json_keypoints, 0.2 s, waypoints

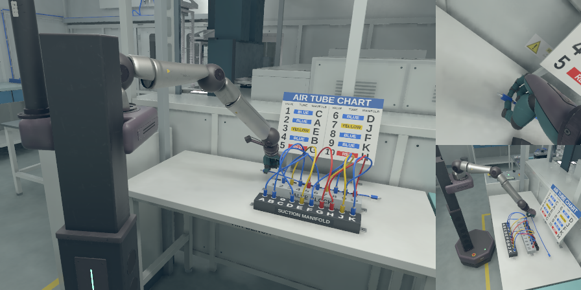R 543 -490 26, 3 7 -100, 94 -34 0, 1, tips 18 35 105, 19 57 107, 7 45 63, -10 42 56, -22 42 51. Base. Camera -784 -372 554, 95 8 -29, 9 -100 2
{"arm": {"points": [539.8, -498.4, 146.1, 533.2, -486.2, 26.4, 552.7, -493.3, 26.4], "thumb": [17.9, 35.4, 105.4], "index": [18.5, 57.1, 107.4], "middle": [6.7, 45.3, 62.7], "ring": [-9.9, 41.8, 56.1], "little": [-21.9, 42.0, 50.7]}, "base": [0.0, 0.0, 0.000]}

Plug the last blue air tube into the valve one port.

{"arm": {"points": [537.7, -492.3, 177.9, 530.6, -481.5, 58.2, 549.5, -488.1, 58.2], "thumb": [20.7, 56.6, 91.9], "index": [23.6, 35.8, 92.0], "middle": [6.7, 44.6, 62.4], "ring": [-10.0, 43.7, 55.2], "little": [-21.4, 41.6, 50.9]}, "base": [-0.2, -0.7, 0.000]}
